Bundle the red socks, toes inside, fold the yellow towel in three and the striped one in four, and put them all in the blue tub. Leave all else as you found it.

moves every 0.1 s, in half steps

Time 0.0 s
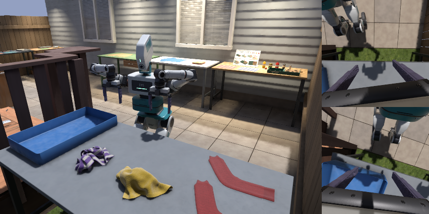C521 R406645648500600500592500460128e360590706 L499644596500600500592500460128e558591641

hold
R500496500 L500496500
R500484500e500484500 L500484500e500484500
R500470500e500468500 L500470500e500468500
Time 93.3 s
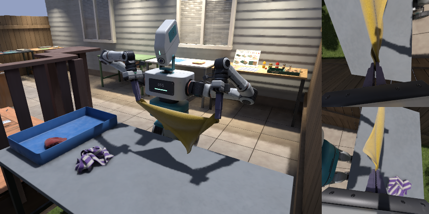C521 R469608554522593471444488418003e406555630 L572608487491591460553539576005e626596540

R538500527505498490500 L538500527499500496500
R548500535506498489500e499502499 L548502535500500494500e531500545
R556502541508496488500e503494500 L558502539500500494500e538494562
R556508541507498490500 L566508545502500493500e543486582
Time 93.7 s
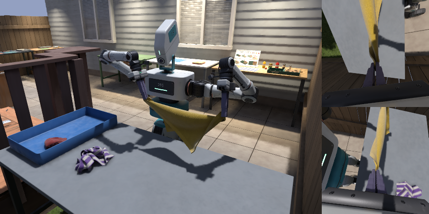C521 R480608561530592476444496417003e406554630 L583608494495591459554537576005e633597549

R548524532507500502500 L552522536506500495500e535482576
R532546514507500513500 L530546515514500495500e523474560
R507570490506502527500 L507568490520500495500e509472527
R484580471506502533500 L486580470523500498500
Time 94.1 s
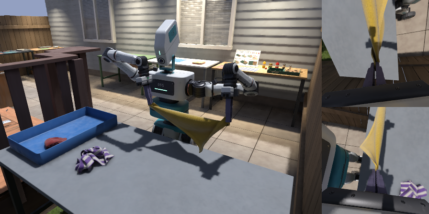C521 R485620563516597480445492417003e413550624 L587620496497595470555527579005e638592562

R469578452506502527500 L471580451521500499500
R459574437506502519500 L462574438520500498500
R452568430505502512500 L452566430517500498500
R449564424507500507500 L451564426513500499500
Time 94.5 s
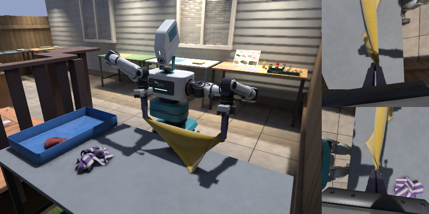C521 R476636549504599485445490417003e420553611 L578636482497599484555515582005e630597545

R449564424506500503500e505544452 L451564426507500499500
R449566424503500503500 L449566424504500499500
R448566426501500501500 L451564423503500500500e442532442
R449568424501500501500 L452566424
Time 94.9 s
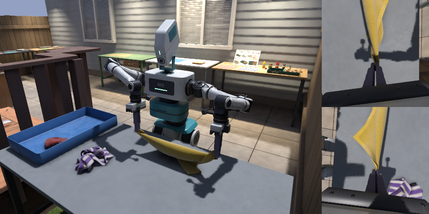C521 R465651533502599489445492417003e421564601 L567651465497599489555511583005e617606529

R449568424 L452566424500500500500
R449568424500500503500 L452568424
R448568423 L451566423499500499500
R451568426501500501500 L452564424500500500500
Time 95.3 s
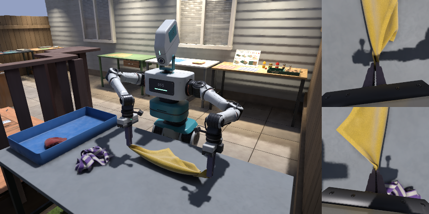C521 R454666516501600490445492417003e424579591 L556666449497600491555509583005e600612519

R452564427 L455562427500500500500
R457556436 L460554433499500499500
R467542452500500503500 L470538449499500499500
R477526469 L480520467
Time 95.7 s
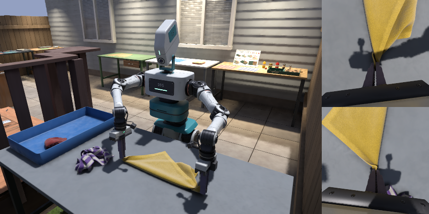C521 R446677504500600492446493416003e433594583 L549677437498600492555508583005e580614512

R491510487 L494508484
R497502497
hold
hold
hold
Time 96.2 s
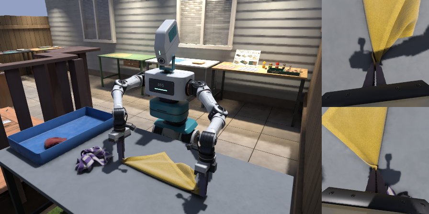C521 R446678503500600491446492416003e435596582 L548678436497600491555509583005e578614512

R500500500
L500498500500500500524
hold
R500500500
hold
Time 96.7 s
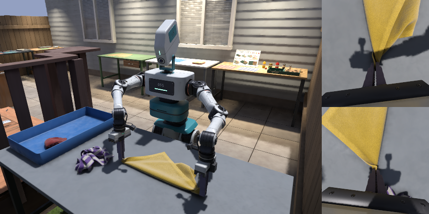C521 R446678503500600491446492416003e435596582 L548678436497600491555509583013e578614512

hold
hold
L500498500
L500486500
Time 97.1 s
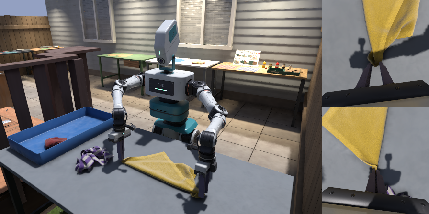C521 R446678503500600491446492416003e435596582 L548677436497600491555509583029e578614512

L500470500
L499450501
L497436506501498501500
L491436522503492500500
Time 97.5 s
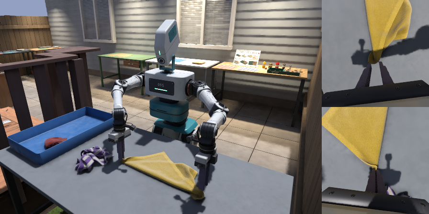C521 R446678503500600491446492416003e435596582 L548666437497600492553509584029e578610511

L480450543503486500503
L466470569506478500500
L457486592507472499504
L450496603507468499500
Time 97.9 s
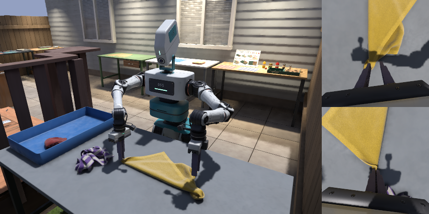C521 R446678503500600491446493416003e435596582 L540659453499600494538506592033e586611513

L447498605508466500500
L446500607508464500500e517504506
L447502608507464502500e517490504
L447506608506466500500e507496502
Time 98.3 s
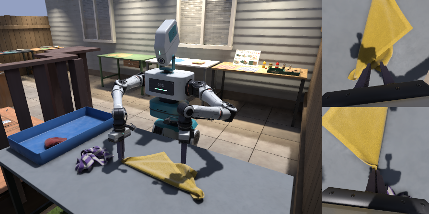C521 R446678503500600491446493416003e435596582 L528659477500600497512503599033e590612515

L446512607503466500503e500498500
L446520607500466500500e492496497
L449524604500468500500
L447526605500468500500
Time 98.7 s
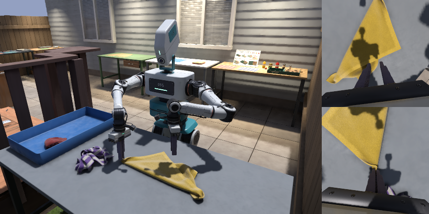C521 R446678503500600491446492416003e435596582 L517663499502600496487504599037e589612514

L449526604497466500500e461508490
L452524598497468500500e457500488
L457522589499472501500e451506491
L466516567499478501500e461502493
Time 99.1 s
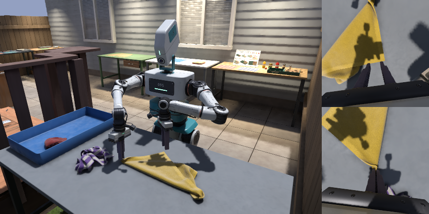C521 R446678503500600491446492416003e435596582 L507669520503600494466507594036e579614512

L478510542499486501500e473492495
L489504518e489490497
L497502506
hold
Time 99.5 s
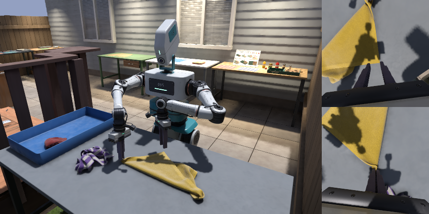C521 R446678503500600491446492416003e435596582 L505669524503600493462507592036e576613511

hold
L497520503
L494542505
L494556505
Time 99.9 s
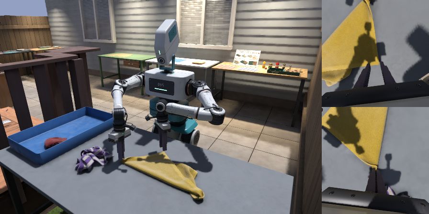C521 R446678503500600491446492416003e435596582 L504675524503600493462507592036e575615512

L496558504
L497546503
L499530499500498500482
L500514494
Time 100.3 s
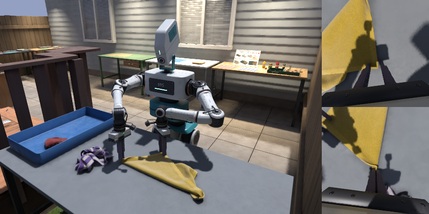C521 R446677503500600491446492417003e435596582 L504683525503600494461507592037e575619512

L505514487500500500463
L506512480
L508512479
L503512494
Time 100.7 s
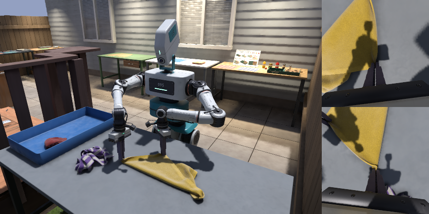C521 R446678503500600491446492416003e435596582 L505683522503600493461507592004e577618513

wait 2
L503512500
R499496499 L503504497503502500500
R497482500 L503488494503506500500
R496464501 L503460486503514500500
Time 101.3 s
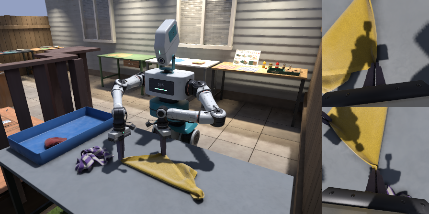C521 R445676503500600491446492416003e435595582 L505682521502600494463507593004e577618513

R494440503 L502422479506522500500
R493420504 L501398472507528502500
R494410505497502500500 L501388466504532504500
R495404507493502498500 L499386460498534507500
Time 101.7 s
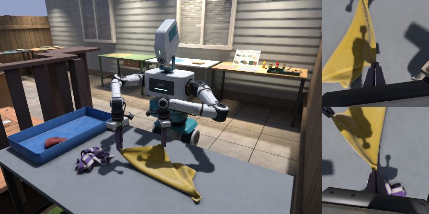C521 R444660504499599490445491417003e432586584 L505661515499600497482503598004e579609511

R494398508486500499500e469430534 L494388452491534511500e513436499
R494396508482500501500e466426545 L492390444482532513500e518432502
R498394510480500499500e467432550 L491392440478532515500e515448505
R497394508479500501500 L490394439475532515500
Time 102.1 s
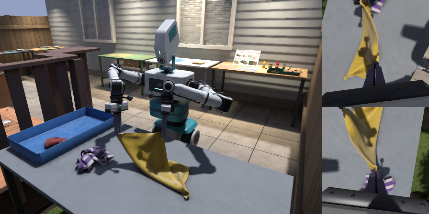C521 R443637506500597477445481419003e425570594 L504637503488599488506513599004e582596512

R497394508479500501500 L488394437474532513500
R497394508479500501500 L490394439473530512500
R497394508476500500500 L490394439473530512500
R497394506476500500500 L490392439470528511500
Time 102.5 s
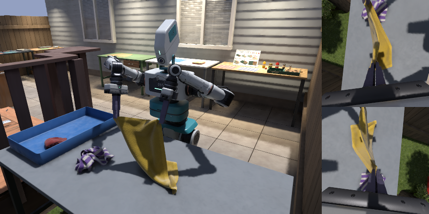C521 R442613507499592461445466423003e420559605 L502613490474593474526533591004e583589513

R496392501476500500500 L490392442470524511500
R496390493473500500500e498464542 L487390444468518513500
R495388486469500502500 L485388448468512516500
R495386480469500502500 L486386453468508516500
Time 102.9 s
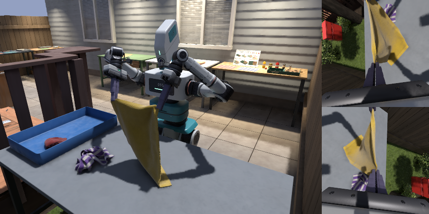C521 R442589506499582443445451432003e419551614 L499589477461582458534555576004e582582514

R495386477469500502500 L488386454468506516500
R497388476467500503500 L488390454470506514500
R495392477467502503500 L486392456470506514500
R497406481472502502500 L489404461471504513500
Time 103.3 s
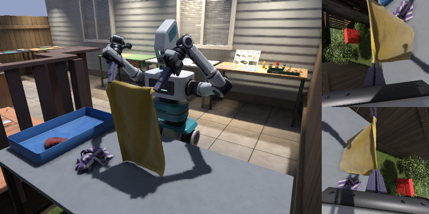C521 R441564501498566425446436445003e420547618 L496564468450566444531574560004e579575515

R496432487479500501500 L493432471478502509500
R498458491486500499500 L497460481487500507500
R497482494 L498482491
L500496497
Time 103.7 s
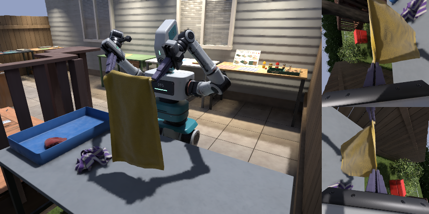C521 R440554499498558418446431453003e421546619 L495554463447558438528581552004e578573516

hold
hold
R499500501
hold
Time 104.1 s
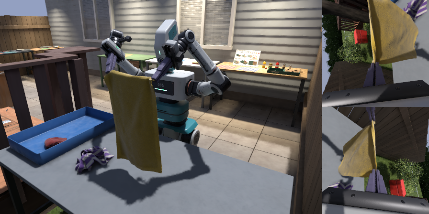C521 R440554499498558418446431453003e421546619 L495554463447558438527581552004e578573516

hold
hold
hold
hold
